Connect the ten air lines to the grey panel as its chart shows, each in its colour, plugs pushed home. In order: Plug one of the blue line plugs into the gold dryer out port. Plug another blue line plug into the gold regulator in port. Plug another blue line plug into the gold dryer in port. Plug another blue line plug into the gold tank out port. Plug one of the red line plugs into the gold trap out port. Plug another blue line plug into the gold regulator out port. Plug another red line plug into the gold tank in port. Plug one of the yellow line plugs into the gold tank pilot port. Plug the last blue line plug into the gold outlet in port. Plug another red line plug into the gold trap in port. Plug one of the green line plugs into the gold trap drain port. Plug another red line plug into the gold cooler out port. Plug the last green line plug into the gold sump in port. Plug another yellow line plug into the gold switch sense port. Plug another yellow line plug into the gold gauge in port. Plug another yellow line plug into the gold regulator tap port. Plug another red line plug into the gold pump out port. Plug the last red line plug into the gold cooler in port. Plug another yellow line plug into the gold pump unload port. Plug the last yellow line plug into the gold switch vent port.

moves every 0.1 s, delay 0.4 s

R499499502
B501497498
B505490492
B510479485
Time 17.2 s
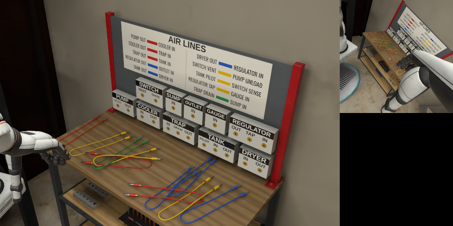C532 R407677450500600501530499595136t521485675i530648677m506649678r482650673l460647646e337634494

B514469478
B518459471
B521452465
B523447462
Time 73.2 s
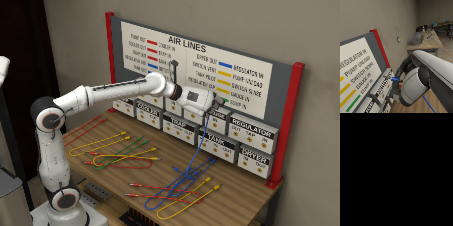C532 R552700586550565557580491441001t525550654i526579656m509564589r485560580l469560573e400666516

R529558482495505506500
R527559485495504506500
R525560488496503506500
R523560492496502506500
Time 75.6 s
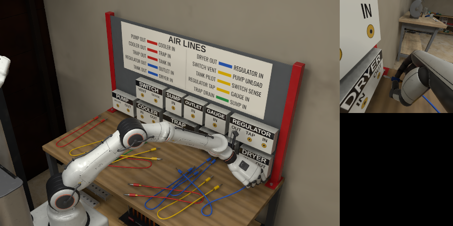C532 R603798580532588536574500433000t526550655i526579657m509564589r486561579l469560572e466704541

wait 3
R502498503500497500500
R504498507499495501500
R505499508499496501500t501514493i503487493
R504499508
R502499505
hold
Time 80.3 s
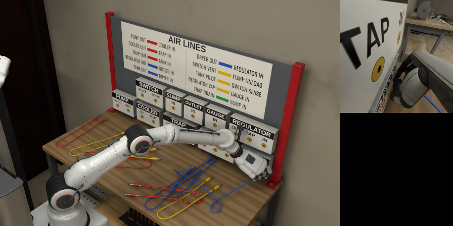C532 R610797591529588537578500437009t522544654i526586655m509563593r486560582l469558574e471715546

Rm500500503r500500503l501500502
Rl501500502
R495495496t500494500i499506500r500499502l500500503
R488488491499500501500t500491500i499508500
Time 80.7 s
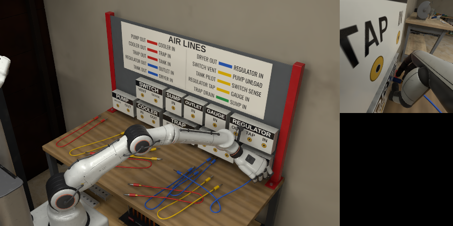C532 R610797591529588537578500437010t524544654i525589657m509562602r486558590l469556580e471714546

R480482488498498500500
R472482488496493498500
R465485491494488497500
R461489496493485497500
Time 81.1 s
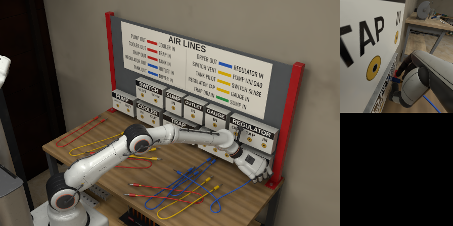C532 R609797589529589536578501437014t524542655i524592657m509562605r486557593l469556584e470713545

R459493500494483497500
R458496502496482497500
R458498504497481498500
R459500505498481499500
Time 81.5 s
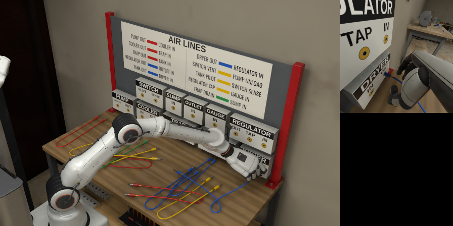C532 R597790585528590534585493448023t524536655i524597657m509562605r486557594l469556584e461698541

R459502506499481499500
R458503506500481500500
R458505507500481500500
R458507508501480500500
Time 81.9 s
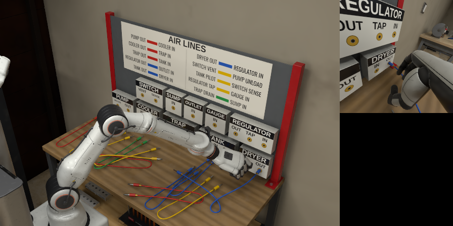C532 R579788586523591535595486473023t524535655i524597657m509562605r486557594l469556584e449685535

R459508509501480501500
R460507508501481503500
R461506509502480503500
R464506508502480503500
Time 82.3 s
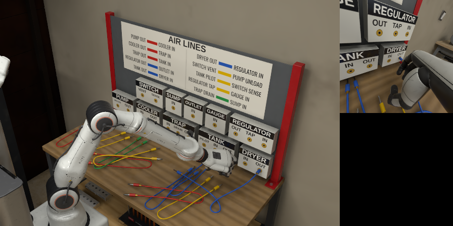C532 R564788589516591538599484497023t524535655i524597657m509562605r486557594l469556584e441679531

R467506508501481504500
R468506508501481504500
R471506508501481505500
R472506508500480505500
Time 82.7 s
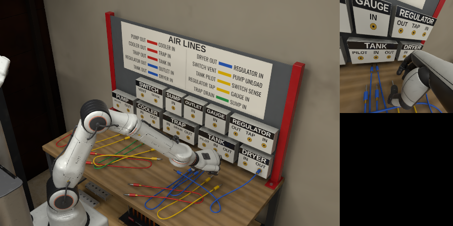C532 R544791593501591542595486529023t524535655i524597657m509562605r486557594l469556584e436676527

R475507508500481505500
R477507508500481505500
R480508507499481505500
R483510507499481504500
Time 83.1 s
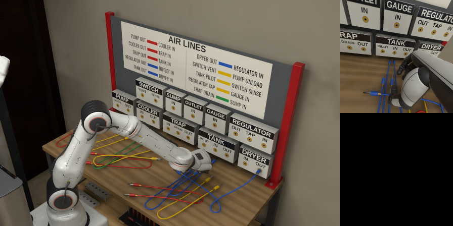C532 R529794597484590540583490554023t524535655i524597657m509562605r486557594l469556585e437676526

R487512506499484504500
R492512504499489504500
R496509502499493503500
R499504501
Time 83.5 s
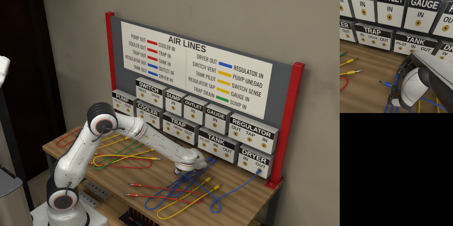C532 R518798600468589532565496576023t524535655i524597657m509562605r486557594l469556585e442679528

R500500500
hold
hold
hold
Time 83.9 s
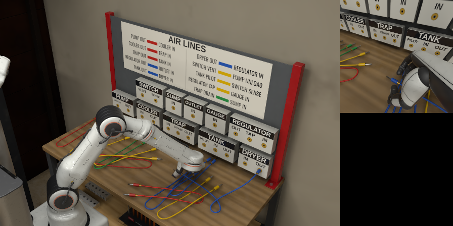C532 R514802601459588524553501585023t524535655i524597657m509562605r486557594l469556585e448684530

hold
R500499501
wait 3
R501505504500501500500t500507500i500495500
R502511508500502500500
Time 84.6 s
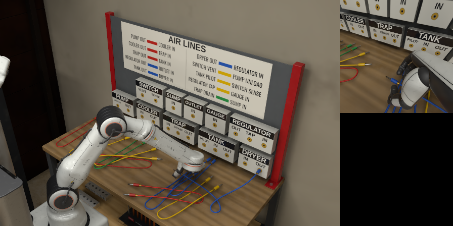C532 R515802601459588525553500585023t524535655i524597657m509562605r486557594l469556585e449684531

R501515508500502500500t500506500i501495500
R500514504t500503498i500497498m500500499r500501499l501500499
R500512501501501499500t500498500i500498500m500500501r500501500l501500500
R500510500t500497500i500498500
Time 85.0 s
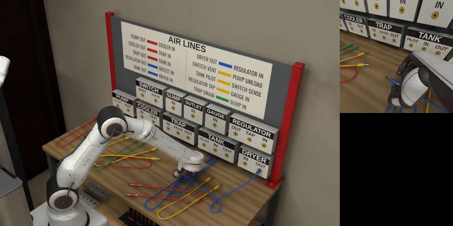C532 R515804603460588525554501584018t524539655i524594657m509562605r486557594l469556585e450685531

R499506499500501500500t501505498i502491497m500500498r500500498l500500498
Rt502515495i503485494m500499495r500500496l500500496
Rt500501501i499502501m500500501r500500501l500499501
Rl500500502
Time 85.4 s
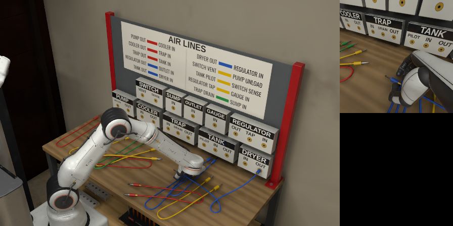C532 R516810605460588526555500583013t524542654i525591656m509562605r486557593l470556584e453687533

Rt499493503i498510504m500501503r500500504
Rt500497501i500503501l501500501
hold
Rt500509500i501494500r500501500
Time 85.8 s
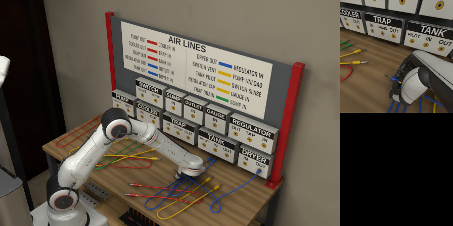C532 R516811605461588526555500583004t525547653i526585655m509561604r486557592l470555583e453688533

Rt500508500
Ri500494500r500500499
Ri500494500
Ri501494500
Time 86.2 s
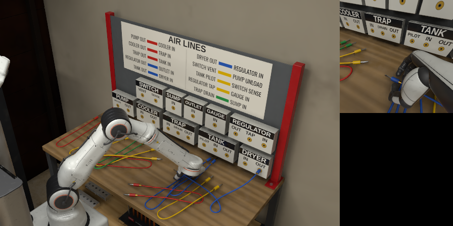C532 R516811605461588526556500583013t525542655i525591657m509562605r486557595l470555585e453688533

Rt500497499i500499499
Rt500503497i501496497m499500498r500500498l500500498
Rt501510495i501491494m500499495r500500496l500500496
Rt502515494i503485493r500500496l501500496
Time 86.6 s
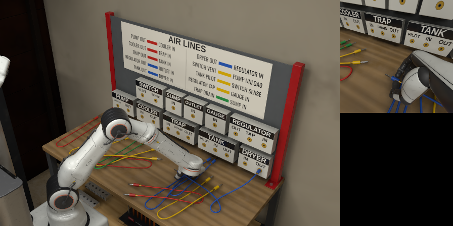C532 R516811605461588526555500583001t525550655i525583657m509562605r486557594l470555585e453688533

Rm500500495r500500496l501501496
Rm500500495r500500496l501501496
Rt502514494r500501496
Rm500500496r500501496l500501497
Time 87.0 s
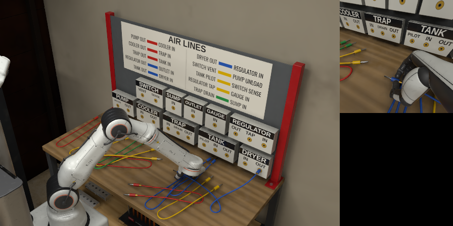C532 R516811605461588526555500583000t524550653i526580656m509561602r486557591l470556582e453688533

Rm500500496r500501496l500501497
hold
Rm500501496r500501496l500501497
R499497500
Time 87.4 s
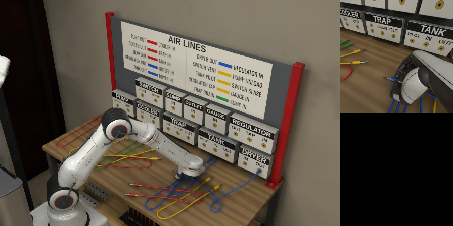C532 R516811605461588526556500583000t524550654i527579656m509561597r486557587l470557578e453688533

R499489500
R499480500t502511495i501489494m500502498r499502499l500501499
R499475499t501507497i500493496r499502499l500501499
R499478499r499502499
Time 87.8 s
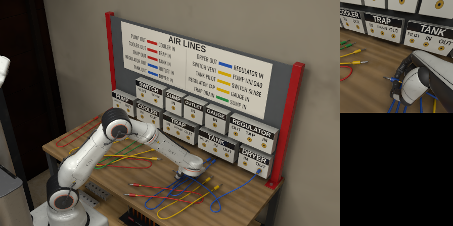C532 R516811605460588526556500583000t524551654i527579656m509562592r486558582l469558574e453688533

R500488500t502508496i501492496r500502499
R499496500t502509496i502491495
Rt502506497i501494497
hold
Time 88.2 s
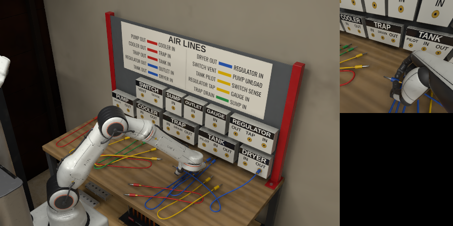C532 R516803605460588526556500583000t524551654i526579657m509564589r486560580l469559572e450685532

hold
hold
R501491498501500498500
R502482496501501497500
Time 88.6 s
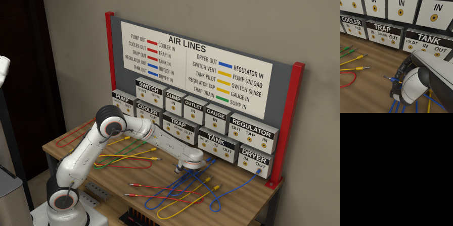C532 R515801605460588526556500583000t524551654i526579657m509564589r486561579l469559572e448684532

R504470491501505495500t501507497
R506464486502509493500
R509460478502515492500
R511464471501520492500t501508496i501492495
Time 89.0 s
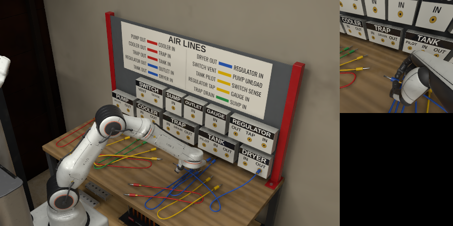C532 R516800605461588527556500583000t525550654i526579657m509564589r486561579l469559572e448683531

R514467468501522491500t502510496i502491495
R516471468500523491500t502511495i502489494
R519474468499524492500t502513494i503488493
R520476470499524492500t502514493i503487492
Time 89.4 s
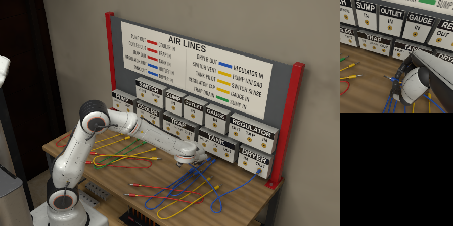C532 R521784597477591535569490571000t525551654i526580657m509564589r486561579l469559572e435675526

R523478472499524493500
R526479473499524493500
R530480475498525494500
R535482477498526495500
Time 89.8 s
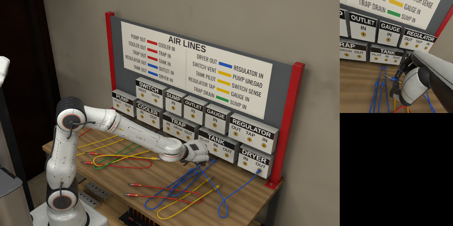C532 R530772583502592540588480543000t525551654i527579657m509564589r486561579l469559572e417668520

R541483482498526496500
R546486487498526497500
R551486492499526498500
R554488497500526499500
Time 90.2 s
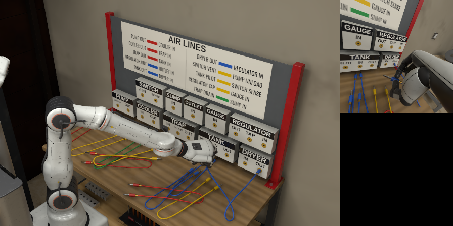C532 R543763571524591534596472508000t525551654i527579657m509564589r486561579l469559572e409667518

R555492503501525500500
R556495508502524500500
R554498513503521499500
R549501518504517498500
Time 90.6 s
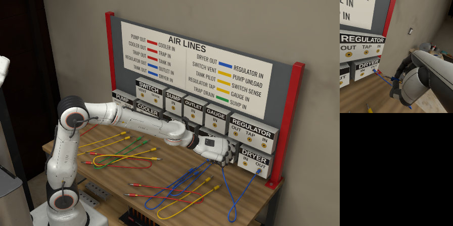C532 R565757565537590522591469472000t525551654i527579657m509564589r486561579l469559572e418669522

R541504523504513498500
R533506525504509498500
R522505523503505497500
R513504517
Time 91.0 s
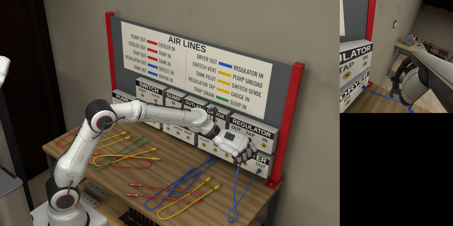C532 R588756569541590513578473443000t525551654i527579657m509564589r486561579l469559572e440679533

R506501510
R502500504500499498500
Rt502512494i501488493
Rt501507497i500492496
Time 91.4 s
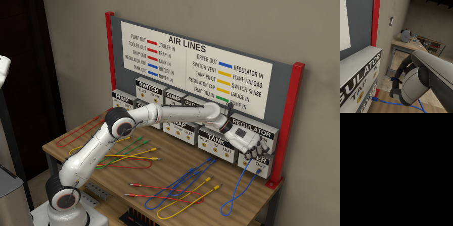C532 R601758577543589513570476433000t525551654i527580657m509564589r486561579l469559572e455692543

Rt501505498i500494497
hold
R499500501
R502502503500499500500
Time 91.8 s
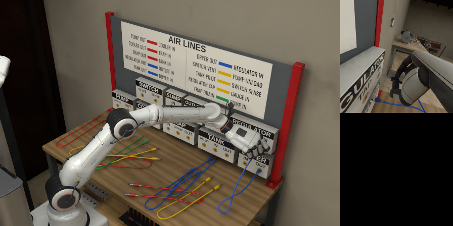C532 R602759580545588513570474433000t525551654i526579656m509564589r486561579l469559572e456694544

R504503505500498500500
R505503505500497500500
R504501505500496500500
R504500505
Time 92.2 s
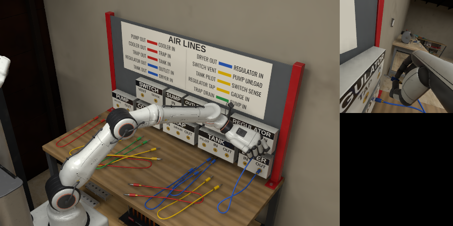C532 R603759580545588513570474433000t525551654i526579657m509564589r486561579l469559572e456694544

R503499505
Rt501506497
Rt502508496i502492496
Rt502510495i502491495
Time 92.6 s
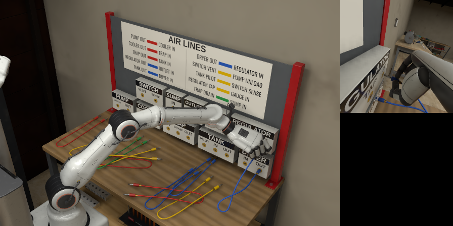C532 R605761583544589515573475437000t525551654i526579657m509564589r486561579l469559572e458697545

Rt502511495i502490494
Rt502513494i502488493
Rt502514493i502487492
R499497501
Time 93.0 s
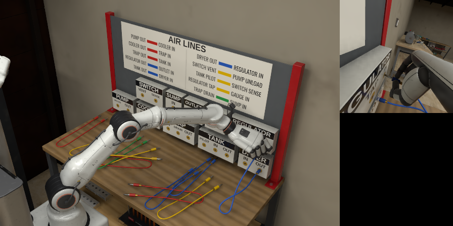C532 R606761583544589515573475437000t525551654i526579657m509564589r486561579l469559572e459698545

R497497498
R495497496500499500500
R495497498500496500500t502511495i502490495
R497497501500495500500t501507497i501494497
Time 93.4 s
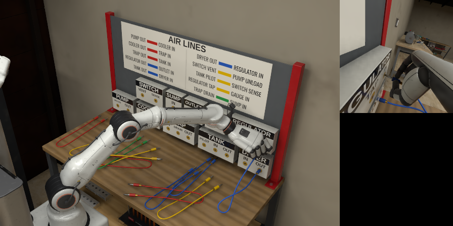C532 R606761583544588515573475437000t525551654i526579656m509564589r486561579l469559572e459698545

R499498502500497500500t501506497i501495497
R501498502
R502498503
R502498504
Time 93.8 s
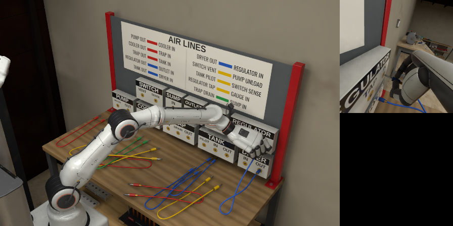C532 R605760583544588517575474440000t525551654i526579656m509564589r486561579l469559572e457696544

R501499503
hold
hold
hold
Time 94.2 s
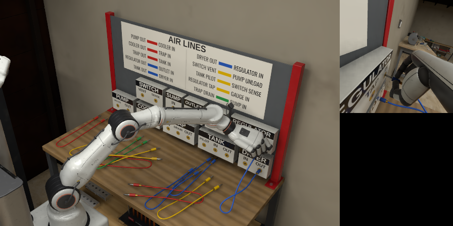C532 R606760584543588518576475441000t525551654i526580656m509564589r486561579l469559572e458696544

hold
hold
R498498499
hold
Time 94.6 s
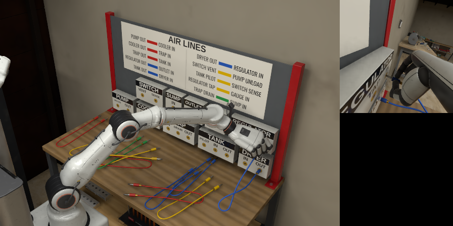C532 R606760585543588518576475441000t525551654i526580656m509564589r486561579l469559572e458697544

hold
hold
hold
hold
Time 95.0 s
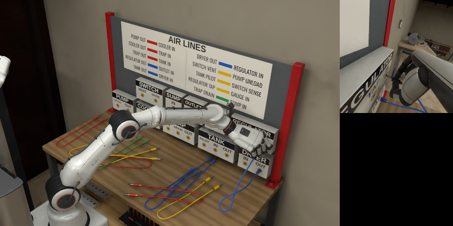C532 R606760585543588518576475441000t525551654i526580656m509564589r486561579l469559572e458697544

R500496502
R501493504
R503495505i501494497
R504497505
R503500504t501507497i501493497
R501501502t503509496i502492496
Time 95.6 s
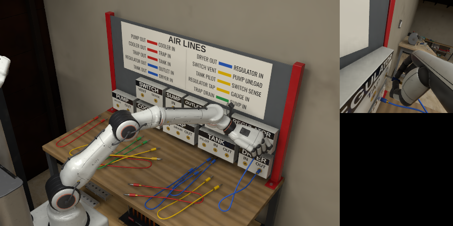C532 R606760585543588518576475441000t525551654i526580656m509564589r486561579l469559572e458697544

R500501501t503510496i502490495
Rt503512495i502489494
Rt503513494i502488493
Rt503514494i502487493
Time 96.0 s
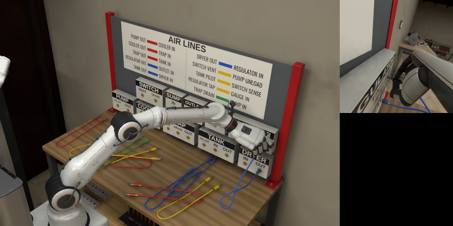C532 R608759586543589518576475441000t524551654i526580656m509564589r486561579l469559572e460699545

hold
hold
hold
Rt504518491i503484490
